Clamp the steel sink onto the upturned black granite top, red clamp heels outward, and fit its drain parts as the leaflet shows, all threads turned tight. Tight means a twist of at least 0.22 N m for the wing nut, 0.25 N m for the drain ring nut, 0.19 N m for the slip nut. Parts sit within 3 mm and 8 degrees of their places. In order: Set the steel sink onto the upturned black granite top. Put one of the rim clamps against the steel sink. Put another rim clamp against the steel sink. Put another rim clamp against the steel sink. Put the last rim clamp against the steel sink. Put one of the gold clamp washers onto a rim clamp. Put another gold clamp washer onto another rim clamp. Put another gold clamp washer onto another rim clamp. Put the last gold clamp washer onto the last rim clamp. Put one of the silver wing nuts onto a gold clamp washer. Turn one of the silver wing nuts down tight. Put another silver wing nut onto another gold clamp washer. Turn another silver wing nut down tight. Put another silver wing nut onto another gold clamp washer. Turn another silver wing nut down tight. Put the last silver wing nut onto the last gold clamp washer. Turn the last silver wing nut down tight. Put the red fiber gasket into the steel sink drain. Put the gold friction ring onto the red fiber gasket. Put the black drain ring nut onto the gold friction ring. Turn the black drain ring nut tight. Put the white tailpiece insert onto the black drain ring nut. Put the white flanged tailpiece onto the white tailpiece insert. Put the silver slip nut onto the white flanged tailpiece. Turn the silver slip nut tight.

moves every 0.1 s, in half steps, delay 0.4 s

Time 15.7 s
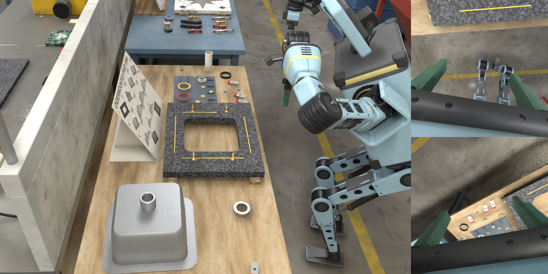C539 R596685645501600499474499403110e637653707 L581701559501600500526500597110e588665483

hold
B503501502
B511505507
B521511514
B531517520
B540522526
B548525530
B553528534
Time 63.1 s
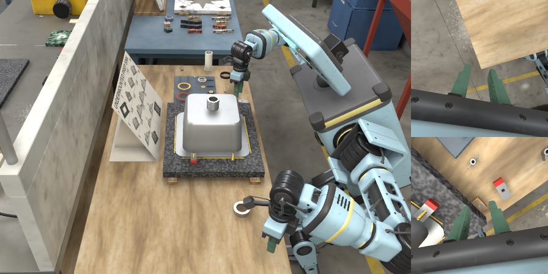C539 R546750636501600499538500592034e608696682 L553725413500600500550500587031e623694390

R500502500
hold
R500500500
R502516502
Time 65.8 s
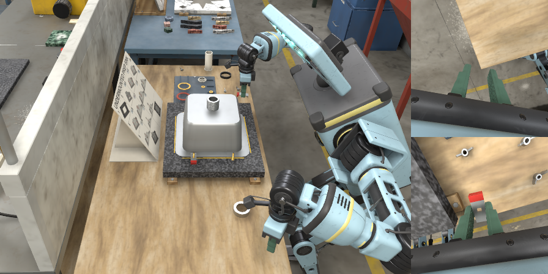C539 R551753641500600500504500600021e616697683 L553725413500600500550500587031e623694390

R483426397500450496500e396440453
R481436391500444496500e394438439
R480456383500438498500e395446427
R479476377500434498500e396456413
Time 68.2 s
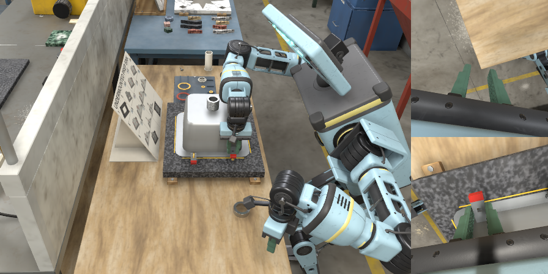C539 R534747530500600507400500497021e537684603 L553725413500600500550500587031e623694390

R504506504
R504506504
R502506504
R502508502
R500510500
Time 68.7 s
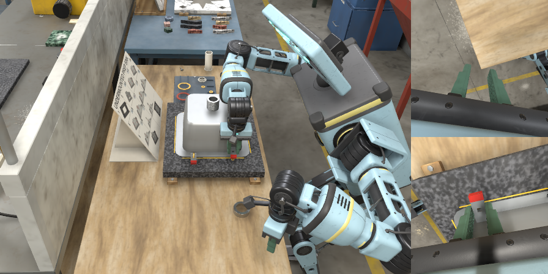C539 R534747530500600507400500497021e537684604 L553725413500600500550500587031e623694390

R500510498
R500510500
R500510500
R500512500
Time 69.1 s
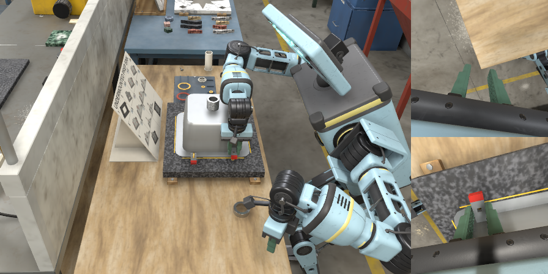C539 R535749531500600507400500497021e537685604 L553725413500600500550500587031e623694390

R500512500
R500510500
R500510500
R500510500
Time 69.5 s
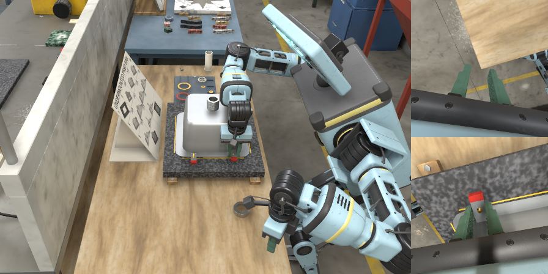C539 R535751531500600507400500497021e537686604 L553725413500600500550500587031e623694390

R500510500
R500508500
hold
hold
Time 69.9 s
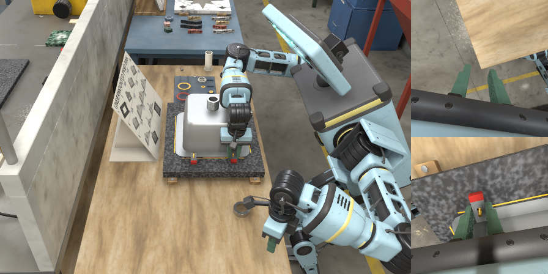C539 R535754531500600507400500497021e537687604 L553725413500600500550500587031e623694390

hold
R500500500500500500510
hold
hold
hold
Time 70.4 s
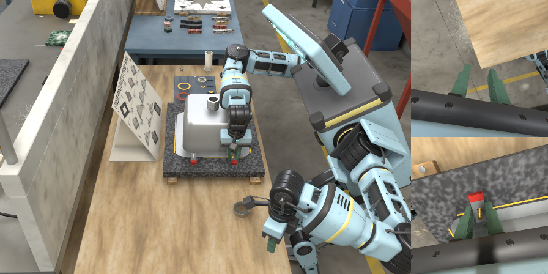C539 R535755531500600507400500497021e536688604 L553725413500600500550500587031e623694390

R500482500
R500452500
R500420504500502500500
R499400512500506500500e511440515
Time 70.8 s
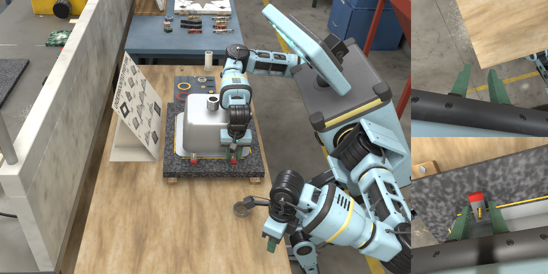C539 R535755531500600507400500497031e536688604 L553725413500600500550500587031e623694390

R496388526500512500500
R495384541500520500500
R493396563500536500500
R490420591498556500500
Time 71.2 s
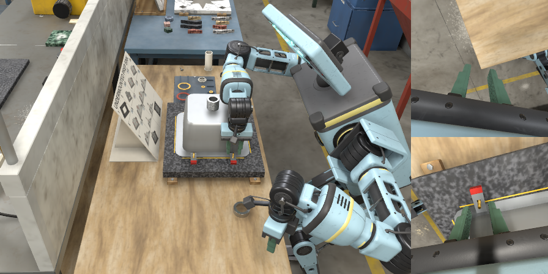C539 R535745531500600507400500498031e537683605 L553725413500600500550500587031e623694390

R487440611498572500500
R486450620498584500500e547478604
R486468620498592500500e555484604
R486492620500598500500e559498601
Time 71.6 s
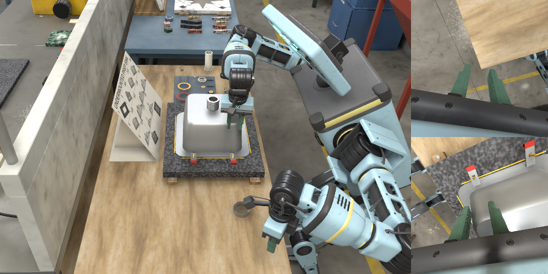C539 R534721540500600506401499515031e541670614 L553725413500600500550500587031e623695390

R484512618500600500500e558514593
R484526616500602502500e560524587
R484534614500602502500e563528581
R486536614500602502500e564530573
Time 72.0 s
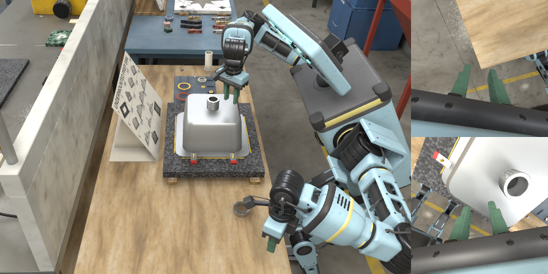C539 R530710565503600503428500569031e552666637 L553725413500600500550500587031e623694390

R486540614502602502500e564534565
R486548614502600502500e563536557
R485558612502594502500
R485568608502586502500
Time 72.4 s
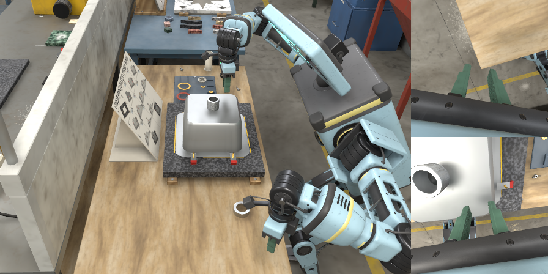C539 R527715591504600500497501600031e565670657 L553725413500600500550500587031e623694390

R487576604502580502500
R487580602502574502500
R487580602502566502500
R487580604502558500500
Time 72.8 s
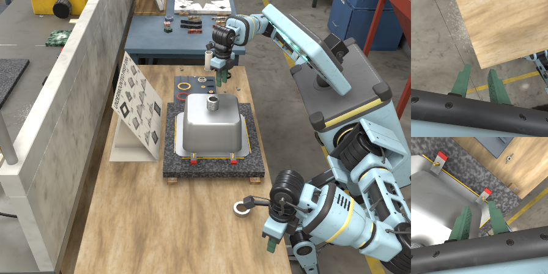C539 R524724613502600498560500580031e579679670 L553725413500600500550500587031e623694390

R486576600502544500500
R488570589502526500500
R490556571502512502500e506506503 Le500502500
R494536547502504502500
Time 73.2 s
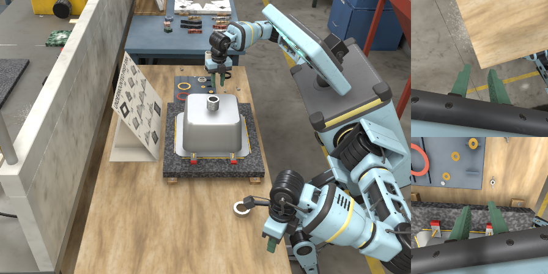C539 R520743639500600499596500527031e589688676 L553725413500600500550500587031e623694390

R496516524
R499508510
hold
hold
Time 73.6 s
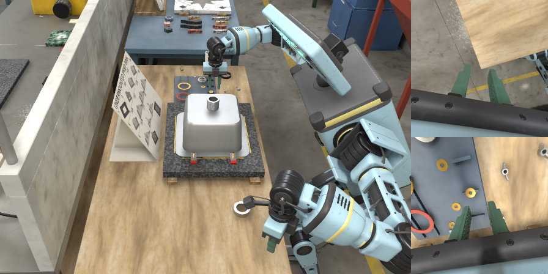C539 R518757657501600499600499504031e592692678 L553725413500600500550500587031e623694390

hold
R498500498500500500497
R496504498500500500497
R494506499
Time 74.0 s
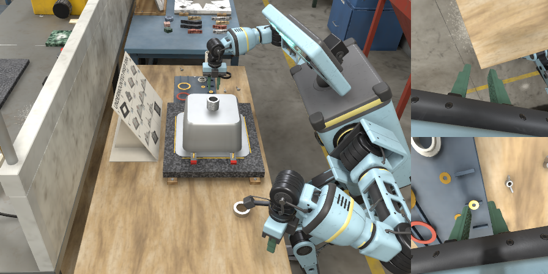C539 R517761663500600500600500503031e592692678 L553725413500600500550500587031e623694390

R494508499
R494506499
R494506499
R494506499
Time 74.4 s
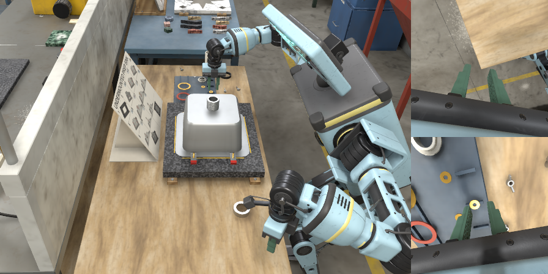C539 R517761662500600500600500503028e592692678 L553725413500600500550500587031e623694390

R496508500
R496508500
R498508498
R500510498
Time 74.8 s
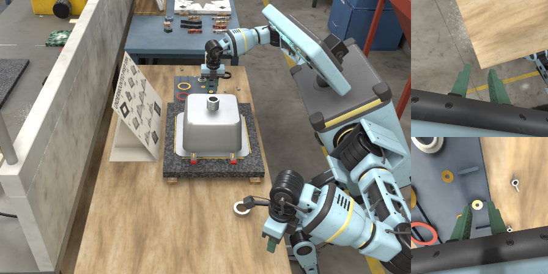C539 R515763662500600500600500503028e590692677 L553725413500600500550500587031e623694390

R500510500
R500508502
R500508500
R500500500
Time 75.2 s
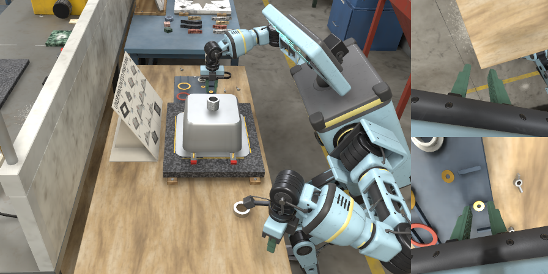C539 R515764662500600500600500503028e589693677 L553725413500600500550500587031e623694390

hold
hold
hold
hold
hold
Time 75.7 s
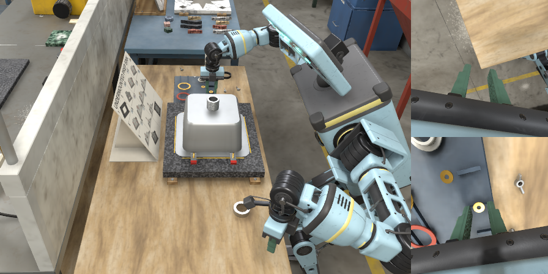C539 R515765662500600500600500503028e589693677 L553725413500600500550500587031e623694390

hold
R500502502500500500472
hold
hold
R500502500
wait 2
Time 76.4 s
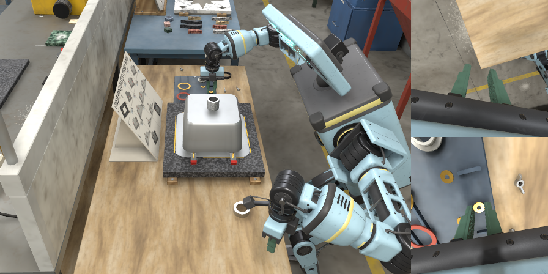C539 R515765662500600500600500503018e589693677 L553725413500600500550500587031e623694390

R500488500
R502474496
R510468471498500500500
R519468440
R529460411498500498500
R535452391496500498500
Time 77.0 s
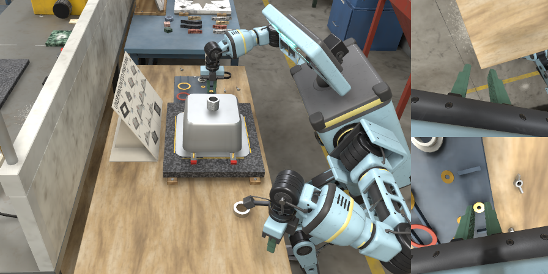C539 R515764662500600500600500503018e589693677 L553725413500600500550500587031e623694390

R538448382494500501500e494482495
R540450382e483478491
R540456384496500498500e471480486
R537462388496500498500e464480483
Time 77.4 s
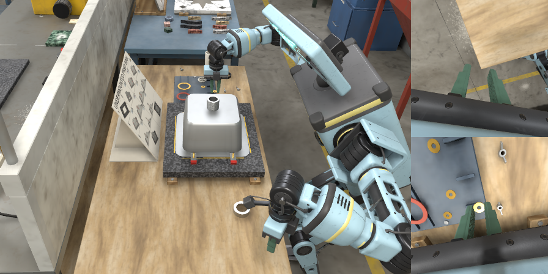C539 R519757650500600499600500503018e591692677 L553725413500600500550500587031e623694390

R530474407496500498500e464478481
R522488432e471484484
R511506463e483492491
R503520488
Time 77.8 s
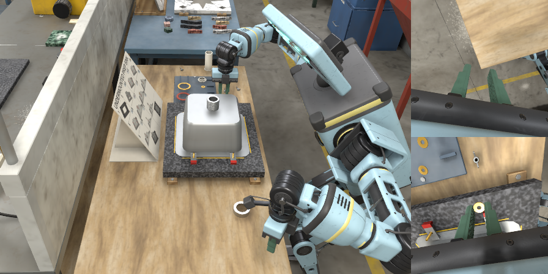C539 R528745621500600496600500503018e587688676 L553724413500600500550500587031e623694390

hold
R500504500
hold
hold
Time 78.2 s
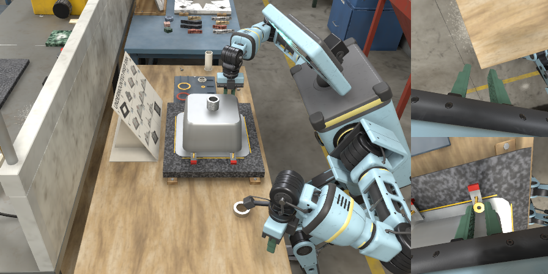C539 R532744609501600495600499503018e581684672 L553725413500600500550500587031e623694390

R500502500
R498506500
R496508500
R494506501
R496506500
R496506500
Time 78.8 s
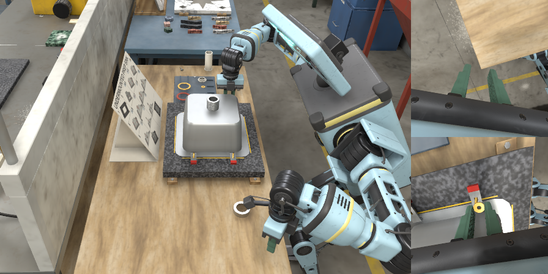C539 R532745609501600495600499503018e581685672 L553725413500600500550500587031e623694390

R496508500
R498508500
R500510500
R500510500
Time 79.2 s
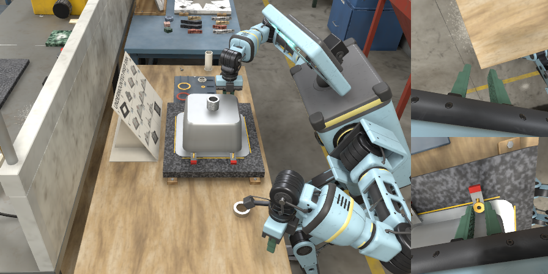C539 R532747609501600495600499503018e580685672 L553725413500600500550500587031e623694390

R500508500
R500508500
R500510500
R500510500
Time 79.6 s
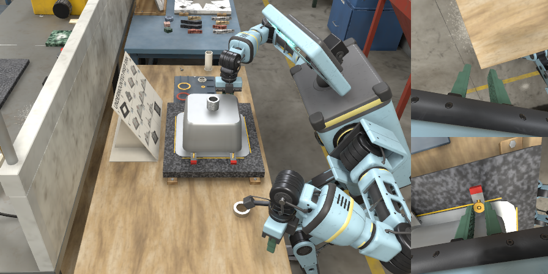C539 R531749609501600495600499503018e580686672 L553725413500600500550500587031e623694390

R500508500
R500508500
R500510500
R500510500
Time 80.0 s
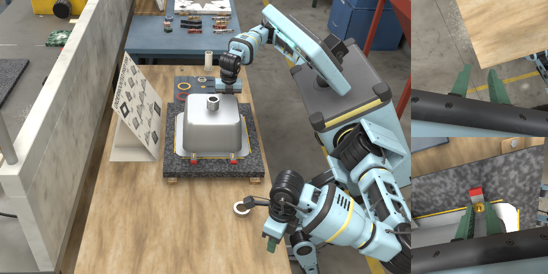C539 R531751609501600495600499503018e580686672 L553725413500600500550500587031e623694390

R500506500
hold
hold
R500502500500500500511
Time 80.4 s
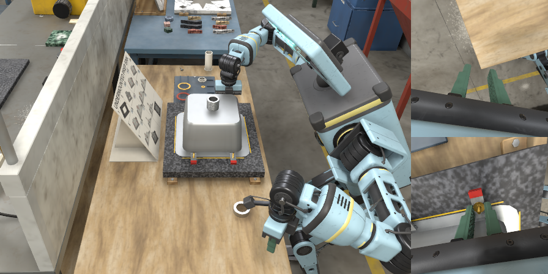C539 R531753609501600495600499503018e579687672 L553725413500600500550500587031e623694390

hold
hold
hold
R500484500
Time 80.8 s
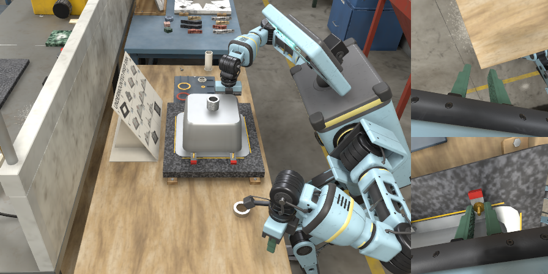C539 R531754609501600495600499503018e579687672 L553725413500600500550500587031e623694390

R500458500
R485450515500508500500
R460466546502520500500
R436490570502530500500
